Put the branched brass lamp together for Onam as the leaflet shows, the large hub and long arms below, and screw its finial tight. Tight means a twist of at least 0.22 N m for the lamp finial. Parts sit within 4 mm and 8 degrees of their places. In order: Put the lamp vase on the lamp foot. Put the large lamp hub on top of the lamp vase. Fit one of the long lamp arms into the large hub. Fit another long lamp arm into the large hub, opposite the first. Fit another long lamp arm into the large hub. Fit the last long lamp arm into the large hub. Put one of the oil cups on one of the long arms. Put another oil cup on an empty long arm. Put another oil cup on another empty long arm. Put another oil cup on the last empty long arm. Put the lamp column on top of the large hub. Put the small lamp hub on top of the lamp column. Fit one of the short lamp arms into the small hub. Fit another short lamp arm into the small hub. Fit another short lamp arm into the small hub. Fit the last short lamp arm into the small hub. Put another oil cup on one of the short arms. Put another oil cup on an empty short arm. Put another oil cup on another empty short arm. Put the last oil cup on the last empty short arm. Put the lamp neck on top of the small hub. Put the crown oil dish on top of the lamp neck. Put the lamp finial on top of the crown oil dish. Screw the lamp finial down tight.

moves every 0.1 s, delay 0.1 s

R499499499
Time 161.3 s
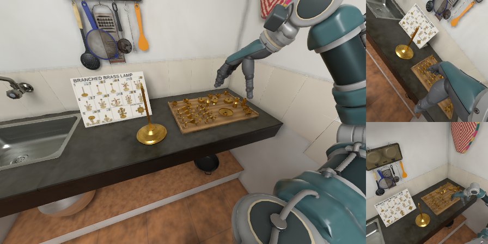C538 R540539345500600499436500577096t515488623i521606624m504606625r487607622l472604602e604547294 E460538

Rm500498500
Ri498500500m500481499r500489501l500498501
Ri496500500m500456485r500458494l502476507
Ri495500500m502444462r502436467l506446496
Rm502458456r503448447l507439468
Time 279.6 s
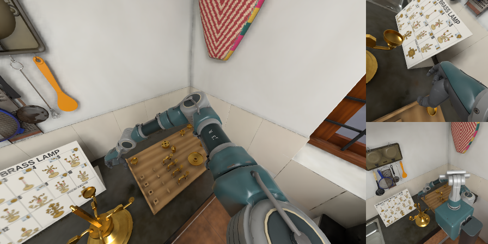C538 R418647345500600498401501511042t515508624i515586626m506543574r490540566l479539559e513557339 E460538

R516523541502512500500
R513519532501509500500
R510515526501507500500e502512499
R506512516501504500500e497510499
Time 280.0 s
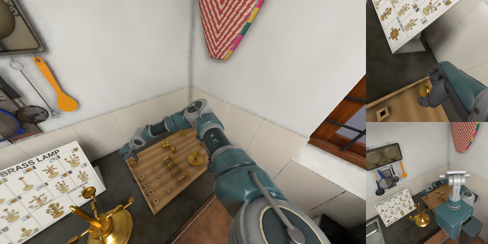C538 R424656360500600499403501524042t515508624i515586626m506543574r490540566l479539559e516564339 E460538

R503509508
R501508501
R500503499
hold
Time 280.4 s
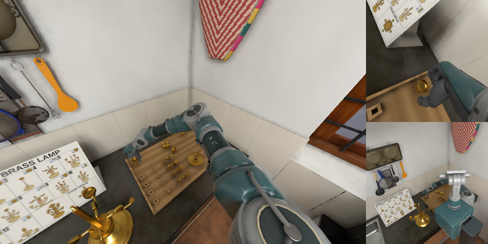C538 R425659363500600499403500526042t515508624i515586626m506543574r490540566l479539559e515566339 E460538

hold
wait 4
R500503498t500505500i500496500
R500507498
R500511497t500505500i500496500
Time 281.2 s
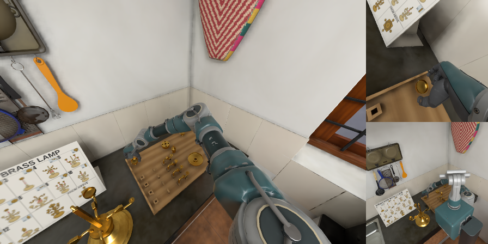C538 R425660363500600500403500526039t515510624i515584626m506543574r490540566l479539559e515567338 E460538

R500510497t500504500i500495500
Rt500504500
R500501498i500495500
Rt500504500i500495500
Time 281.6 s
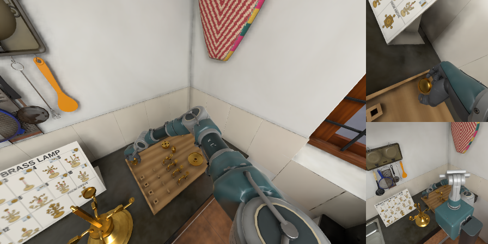C538 R425663363500600500403500525031t515515624i515579626m506543574r490540566l479539559e514569338 E460538

Ri500494500
Rt500504501i500494500
Rt500504501i500494500
Rt500499500i500498500
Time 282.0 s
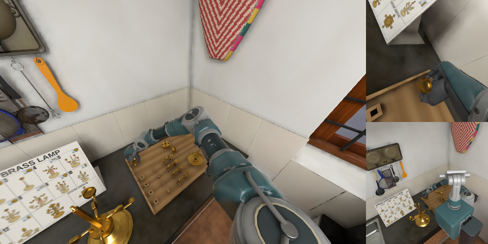C538 R425663363500600500403500526025t515518625i515573626m506543574r490540566l479539559e514569338 E460538

Rt501506499i501492499m500500499r500500499
R501500498t501513497i502486497m500500497r500500497l500500498
Rt501518496i502482495l501500497
Rm500500497r500500497
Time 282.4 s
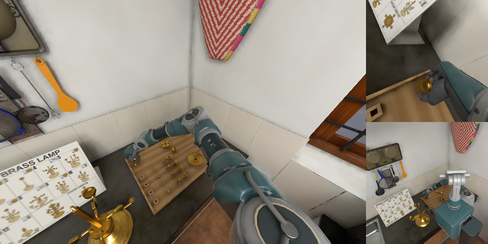C538 R425664363500600500403500526023t515519624i515571626m506543572r490540563l479539557e514570338 E460538

Rt501519496i502482495m500500497r500500497l501501498
Rm500500497l501500498
R500495497m500500497r500500497l500500498
R501489496
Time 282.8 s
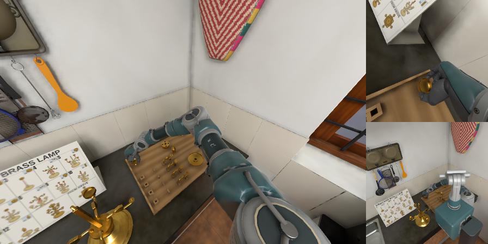C538 R425663363500600500403501526023t515519624i515571625m506543568r491540560l479540555e514569338 E460538

R505481488500499501500m500500497r500500497l500500498
R513475472500495501500
R520471458501491501500t502519496m500500497r499501498l500501498e533479505
R524468448501488501500
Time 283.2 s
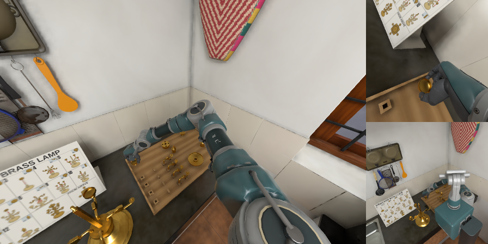C538 R429655354499600500402499519023t515519624i515571625m506543565r490540558l479540553e522561340 E460538

R526468445500487501500
R526468443499485501500m500501499r500501499l500501499
R526469443499485501500e531482498
R524469443500485501500
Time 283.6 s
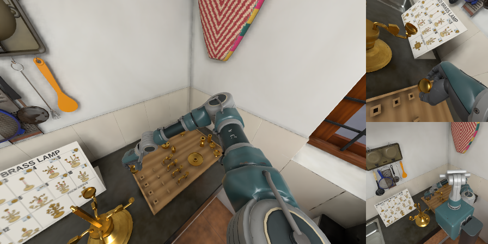C538 R439642332497600500400497500023t515519624i515571625m506544563r490541557l478541551e537555340 E460538

R521471445500486500500m500501499r500502499
R518473447499486500500
R513475452499488500500
R507478457499490500500e503489499
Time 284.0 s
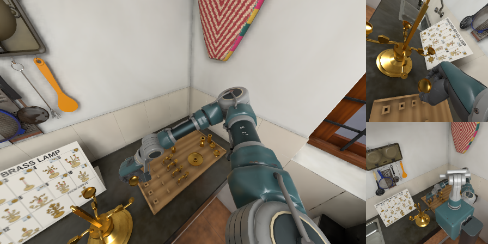C538 R446631312496600499402496482024t515519624i515571625m506545563r490543556l478541551e544551339 E460538

R502483463499493500500e496491500
R499490470499495500500
R499498480
R500505490
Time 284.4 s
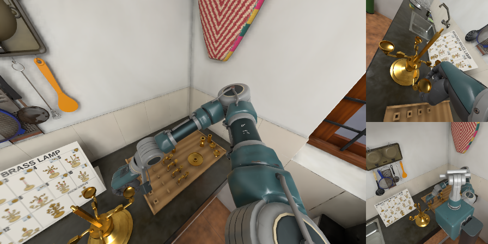C538 R447626301496600498403495475024t515519624i515571625m506545563r490543556l478541551e542549339 E460538

R500507496
R500505498
hold
hold
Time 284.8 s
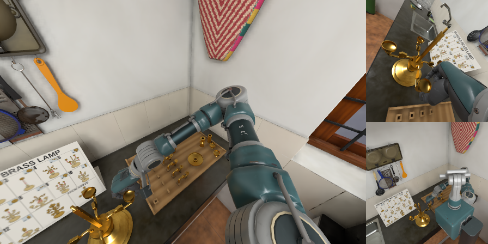C538 R447628300496600498403495475024t515519624i515571625m506545563r490543556l478541551e541550339 E460538

hold
R500501498
R499503499
R499505499
R499506499
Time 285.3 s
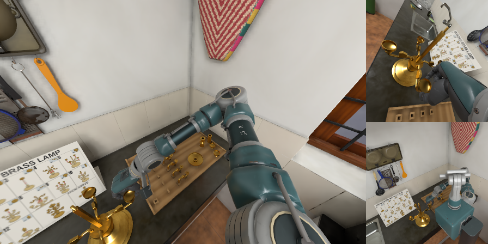C538 R446630300496600498403495475024t515519624i515571625m506545563r490543556l478541551e541551340 E460538

R500506498
R500506498
R499505498
R499505498
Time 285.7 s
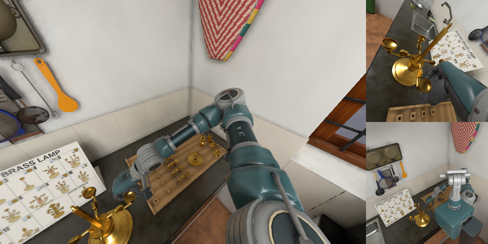C538 R446632300496600498403495475024t515519624i515571625m506545563r490543556l478541551e540553340 E460538

R499505498
hold
hold
hold
Rt501514497i502487497
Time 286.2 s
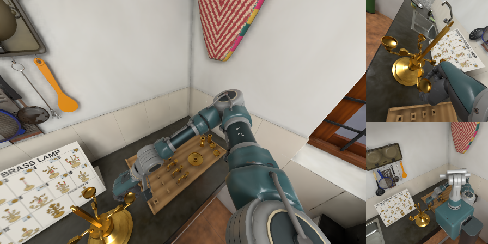C538 R446633300496600498403495475024t515519624i515571625m506545563r490543556l478541551e540554340 E460538

Rt500505499i500496499
R500500498499500500500t500499500i500501500
Rt500499500i500501500
R500499499t500498500i500501500
R500497498t500498500i500502500
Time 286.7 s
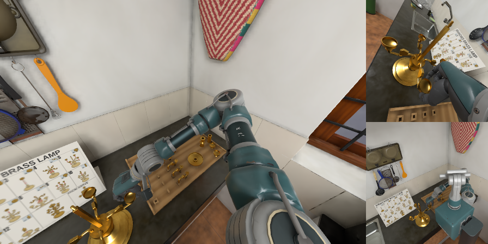C538 R446633300496600497403495475027t514517624i515573625m506545563r490543556l478541551e540554340 E460538

R500491498t500494500i500507500m500499502r500499501l500499501
R500483499501501500500i500508500m500499506r500499502l500499504
R503470508500506500500r500498506l500499503e514481496
R507461520498512499500t501499500m500500506r500499504l501499506
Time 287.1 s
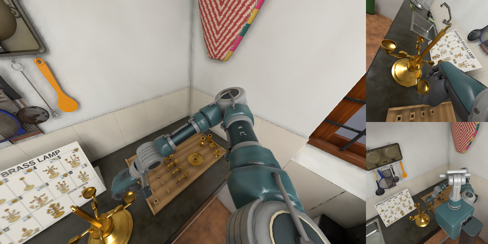C538 R447627302496600497403495478036t514512624i515581625m506544567r490542558l478540554e542550339 E460538

R514466539496519499500m500500506r500497504
R520480554495524499500r500498503l501499504
R523494564494528499500m500500503r500499503l500500502
R523502566493530500500r500500502e536509487
